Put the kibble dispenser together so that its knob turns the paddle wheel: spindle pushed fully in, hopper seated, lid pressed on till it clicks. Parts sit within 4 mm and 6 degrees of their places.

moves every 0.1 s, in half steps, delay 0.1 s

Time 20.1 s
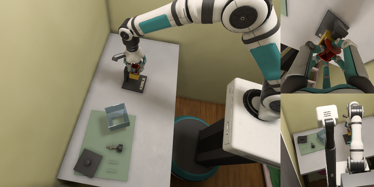C563 R507676380517599496555494583017t500483642i530491647m504511640r484514645l478497644e572558344

R503528503i474508488m499493497r514489491l517501491
R503530503
hold
R503528503
hold
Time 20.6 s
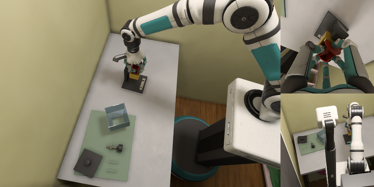C563 R507677380514599497555495583018t500484642i530492646m504512640r483514645l478497645e572558344

hold
hold
hold
hold
hold
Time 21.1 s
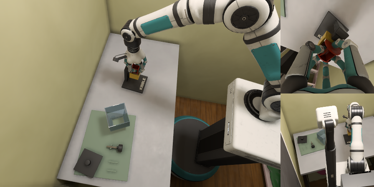C563 R507677380514599497555495583018t500484642i530492646m503512640r483514645l478497645e572558344

hold
hold
hold
hold
hold
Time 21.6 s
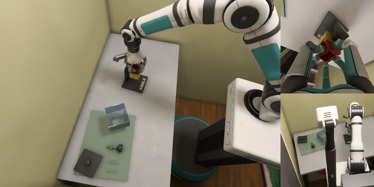C563 R507677380514599497556495583018t500484642i530493646m503512640r482514645l478497645e572558344

R500520500
R500510500
R500498500498500496500
R499484499499500499500
R500470497501500501500
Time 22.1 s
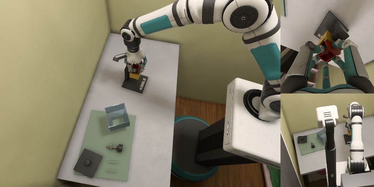C563 R507676380515599496556494583018t500484642i530493647m504512640r483514645l478497644e573557344

R501460499
R503464500500498503500
R503474500500498503500t500506497m498493496r513489491l516501492
hold
hold
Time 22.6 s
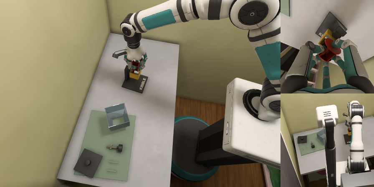C563 R507669380514599497555495583017t500483643i531491648m505511640r484514644l479497644e576553342

hold
Ri473509487r512489492l516500493
R501496501
R504488504
R509480511499502501500
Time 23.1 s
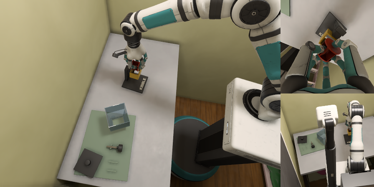C563 R507668380514599497555495583017t500483643i531492648m504511640r483514644l479497645e576553342

R519486529496502502500
R528498549494502503500
R535520567493502504500
R540540577493502504500
R541556578493504504500i473509486m497493497
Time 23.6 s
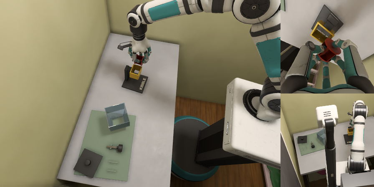C563 R514671394511599492557501582017t500483643i531492648m504511640r483514644l479497645e579555350

R540562574494504506500
R538568567494504506500
R534576560493502504500
R529582553493502504500
R525584543494504506500
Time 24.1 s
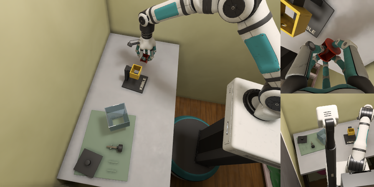C563 R523690411506599485559509580017t500483643i531492648m504511640r483513644l478496645e579567364

R518574528496504504500t501507497i473510486m497494496r512490493
R509560514496502504500
R504540504
R503526500
R501514499i473508486r513489492l516501492
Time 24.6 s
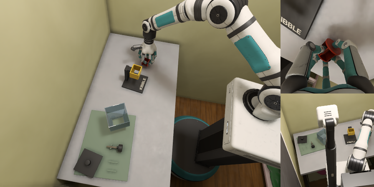C563 R525705415503598481560513579018t500484643i531493648m504512640r482514645l478496645e578578371

R501510499
hold
R501500499
Rt501506496i472507485r513490492
hold
Rt501505497i478506490m498495497r510492494l512501494
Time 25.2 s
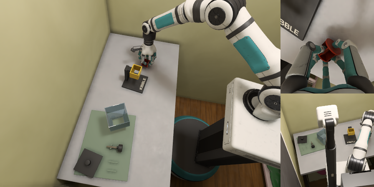C563 R525707415503598482560513579018t500484643i530493647m504512640r482513645l478496645e577579371

Rt500502499i492502497m499498499r503497498l504500498
R501496499t500500501i500501500m500501500r500501500l499500500
R501494499t500499500i501500500r500501500
R501492499t500499500m501501500r500501500
R501490499i500500499l500499500
R501488499t500497500i502499500m502502501r499502500l497499500
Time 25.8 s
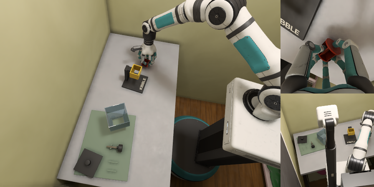C563 R525706415503598482560513579022t500482643i533493648m504513640r481515645l476496645e578578371

R501488499t500490501i504497499m509509503r497508500l493496500
R501490499t500484502i507495499m516516505r497512501l490494501
R501492499501502501500t500484503i508495499m516516505r496513501l488493501
R501494499507504504500t500486502i508496499m513513503r495513501l488494501
R501494499514506505500t500491501
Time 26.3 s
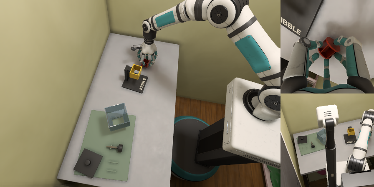C563 R525704415502599484561512578058t500463646i542487647m521530646r477529646l463489646e578575370

R500492497520508508500i501499500m504505501r498505500l496498500
R500490497523508511500t500498500i499500500
R500490497523508511500t500499500i498500500r500501500
R501492499517508508500i498500500
R501494499509504505500i498500500
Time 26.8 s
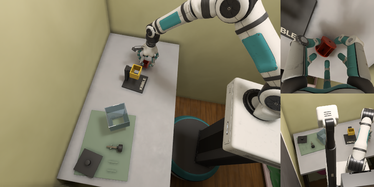C563 R524702415494600501566503575069t500458646i543486646m525535647r475534646l460487646e580567365

R501496499503502503500
hold
hold
R501500496504500498500t500501500i499501500m499498500r501499500l501500500
R500500494508500497500t500505500i495502500m497495500r503496500l505501500
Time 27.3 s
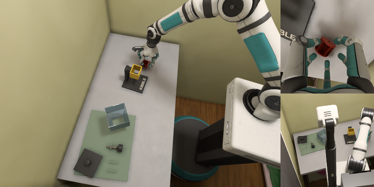C563 R524702415492600504567502574069t500457646i541486646m525535647r475534646l460487646e580565364

R498502490515498493500t500508500i492503500m495493500r505493500l508503500
R497502486521498490500t500510500i490503500m494491500r506492500l510503500
R494502483524498490500t500511500i489503500m493491500r507491500l511504500
R495502485522498491500t500505500i495501500m497495500r503496500l504502500
R497502489517498494500t500505500i495502500m497496500r503496500l505502500
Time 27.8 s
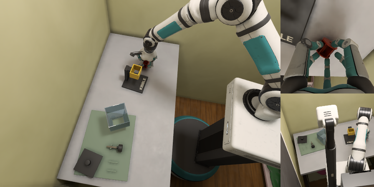C563 R523703413500598522565483574043t500471647i530490647m517524647r482525647l471491647e576564358

R498500493511500497500t500502499i495502498m497496498r503496498l505501498
Rt500508496i487504494m492490494r508490494l513503494
R501498499503500500500t500512494i479506490m489485491r512484491l519505491
Rm492489493r511486492l517504492
Ri476505489r511487492l517503492
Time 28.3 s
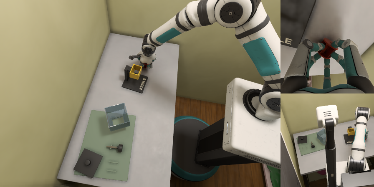C563 R523703412502596528564478573030t500475645i530492647m510514642r484521645l474493645e575564356

Ri478505490
Rr511489493l516502493
R501496501i479504490m496494496
R503486500
R501470499
R498440493496498502500t500508496r511490493l515501493
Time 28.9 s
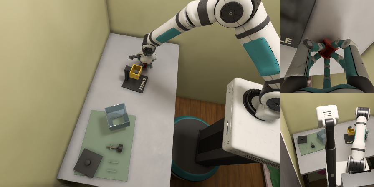C563 R523701412502596527564478573030t500475645i530491647m511514642r484521645l475493645e576562355

R495416485489498503500
R488404469486496506500
R479404455486496506500t500507497i478504490r511490494l516500493
R472408443486496506500
R467414433486496506500m496494496
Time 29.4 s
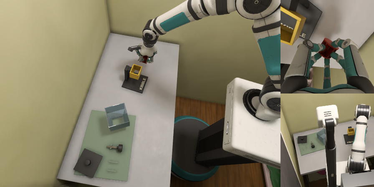C563 R519679404497598518563488577027t500477643i531490647m511513642r484520645l475494645e584548347

R464424424486494506500i478506489l516499492
R464436422486496506500t500505498m496495497r511491494l516499493
R467458427487496505500
R472482440489498503500
R482504464493498502500t500504498m496496497r510492494l515499493
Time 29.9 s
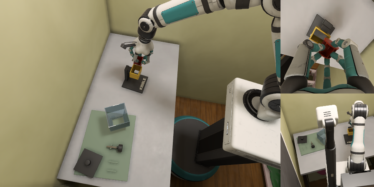C563 R509663384491599507560500580027t500477644i531490647m511513642r485520645l475493645e587542339

R493518485496498502500
R501514496r510493495l515498493
hold
Rr511493495
Ri477506489m496495497
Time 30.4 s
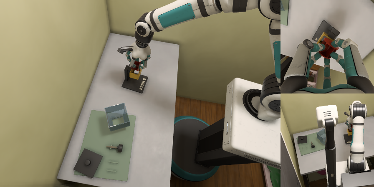C563 R507665381491599504559503580027t500477644i531490647m510513642r485520645l475493645e586543339

R503498503499500501500l516498493
R503500503496500502500
R504502501493502502500
R504504501490502502500i477506488
R504506501490500504500t501504499r511494495l515498493
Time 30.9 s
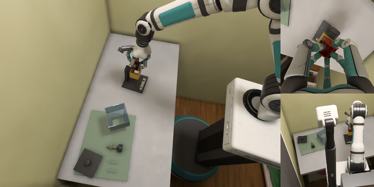C563 R508666381490599500560506580027t500477644i531490647m510513642r485520645l475492645e586544340

R504508501493500504500
R504512501m496495496
R503518500t501505498
R503524500t501504499m497496497r510495496l514497494
R503528500
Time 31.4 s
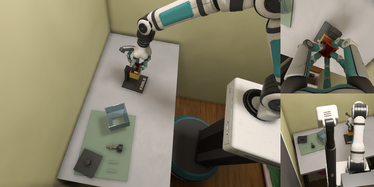C563 R508669381488599496560511579027t500477644i531490647m510513642r485520645l475492645e585545342

R501532501t501504499i478506489
R503528500t501504499m497497498r509496497l513497494
R501520501t501503499i479506490r509497497
R501510501t501503499i480506491m498498499l512496495
R503504503r508498497l511496495
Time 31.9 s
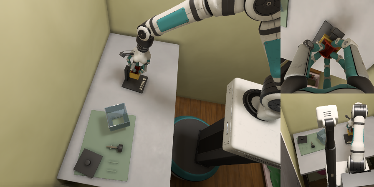C563 R508677381488599496560510579028t500476645i531490647m510513642r485520645l475492645e582548344

Rt501502499i481505492m499498499r508499498
Rt501502499
Rt501503499r507500499
Rt501503499i480506491r508499499
R501500501500500500500i484505494r505499499l508499497
Rt500501500i495502498m500499500r502500500l503499499
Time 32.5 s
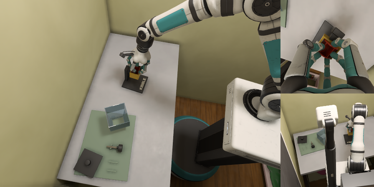C563 R508677381488599496560510579028t500476645i531489647m511513642r485520645l475491645e582549344

Rt500499500i501500500m500501500r500501500l499500500
R504498501500500500500r500501500
Rt500499500m501501500l499499500
Rt500499500i500500499m501501500r499502500
Rt500497500i502499499m502503500r498504500l497499500
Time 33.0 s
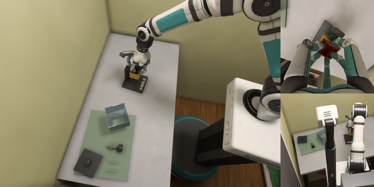C563 R508677381488599496560510579030t500474645i534488647m511514642r484520644l473491646e582549344

Rt500491500i506498499m506509502r495509501l493498500
R503496500t500490501i506498500m509513504r493512502l492498501
R501494499i503500500m508512503r492512502
Rt500496501i500501500m506509502r495508502
R501496501i498501500m503505501r500501501l498499500
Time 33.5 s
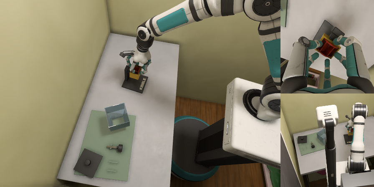C563 R508677381488599496560510579057t500464646i539487647m520527645r476533646l466489647e582548344

Rr502497500
hold
Rr501498500
R501496499t500497500i501500500m502503500r499501500l498499500
R501486499t500494500i505499500m504506500r497504500l494498500
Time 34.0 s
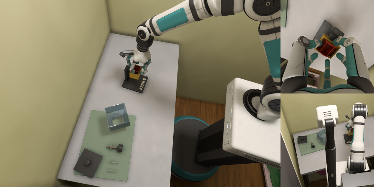C563 R508676381488599496560510579060t500462646i537488647m522530646r478531647l464488646e582548344

R501474499t500491500i508497500m505508500r495507500l491497500
R501462493t500490500i510497500m506509500r494509500l490497500
R501456482499502501500t500490500i510497500m506508500r494508500l490497500
R496454455496506502500t500494500
R491458428496508502500
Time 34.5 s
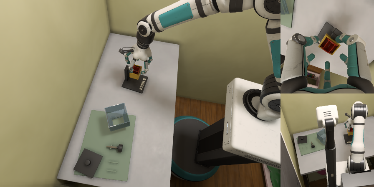C563 R507668378488599496561511579085t500449646i548485647m530541646r471541647l452484647e585545341

R485464408494510503500i501499500
R485468400493510502500r499501500
R485474397493510502500
R485478397493510504500
R485482397493510504500
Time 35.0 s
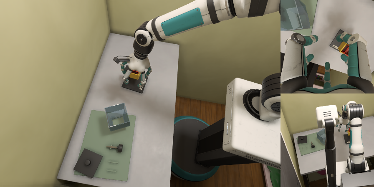C563 R502660350484598492568517571089t500447646i550483647m531543646r469543647l450484647e590537328

R485484397492510503500
R486490396492510503500
R485494394492510503500
R485498394494510503500
R485504397494510503500
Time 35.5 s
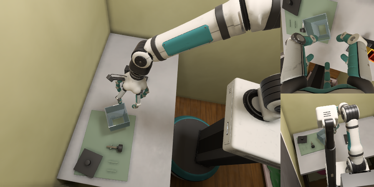C563 R497657321481597488574522563089t500447646i550483647m531543646r469543646l450484647e591536318

R485510397493510504500
R486516398492510503500
R485524400492510503500
R485532403493510504500
R487544407493510504500
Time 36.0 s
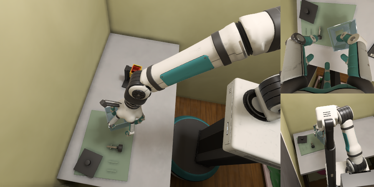C563 R492663294477596484579528554089t500447646i550483647m531543646r469543646l450484647e586538309

R488554414493510504500
R490570427492510503500
R493582441492508503500
R496586460493508504500
R499578477496508504500
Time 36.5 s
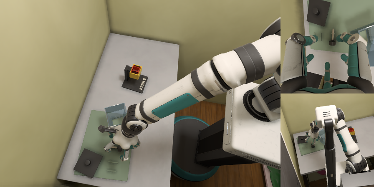C563 R489683275473594481583533545089t500447646i550483647m531543646r469543646l450484647e574549300

R503558491497506503500
R501536499496504502500
R501514501
R503502503
hold
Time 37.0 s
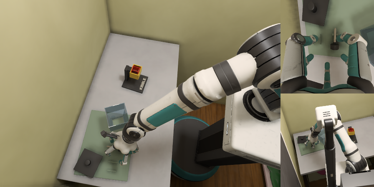C563 R489692274471594480584535542089t500447646i550483647m531543646r469543646l450484647e569554299

hold
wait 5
R502506507t500503500i497501500m498497500r502497500l503501500
R500516514t500507500i493502500m496495500r504494500l507502500
R498532520501500501500t500510500i491503500m494492500r506492500l510503500
R498544523t500511500i489504500m494491500r507491500l511504500
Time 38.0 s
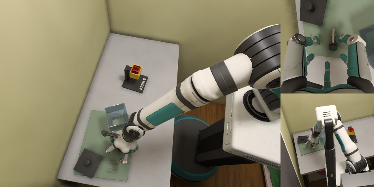C563 R488696276471594480584535542077t500454646i545485647m528538646r472538647l455485647e567556300

R499550516t500511500i489504500m493491500r507491500l511504500
R500544508t500511500i489504500m493491500r507491500l511504500
R503530503t500511500i489504500m493491500r507490500l511503500
R503518503t500511500i489504500m493491500r507490500l511503500
R503508500t500511500i488504500m493491500r507490500l511504500
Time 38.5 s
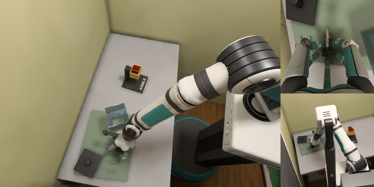C563 R488707278471594480584535542043t500471647i529491647m518525646r483524647l471491647e562563300

Rt500511500i488504500m493490500r507490500l511504500
Rt500511500i488504500m497495500r507490500l509503500
Rt500500499i498501498m498497498r501498498l504502497
Rt500502497i494502495m494492494r503495495l510504494
Rt500507494i489504491m489486491r507490491l517506490
